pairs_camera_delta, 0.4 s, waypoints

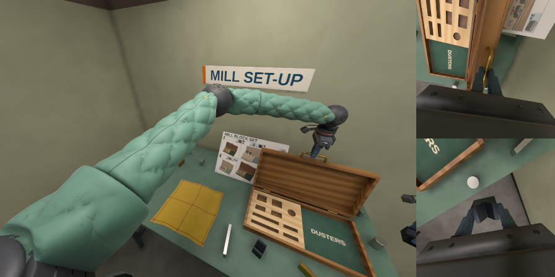R 800 374 535, 1 84 54, 67 -41 62, 50. L 522 79 689, 2 84 54, 42 -50 76, 10. Base. Head 22 32. Camera 1611, -1 -84 -54

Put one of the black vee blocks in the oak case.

R: position x=+0 y=-2 z=-1 grip=-10 | L: position x=+1 y=-1 z=+3 rotation rx=-0.6 ry=+0.0 rz=+0.0 grip=-3 | base forward=+0 left=+0 turn_left=+0.0
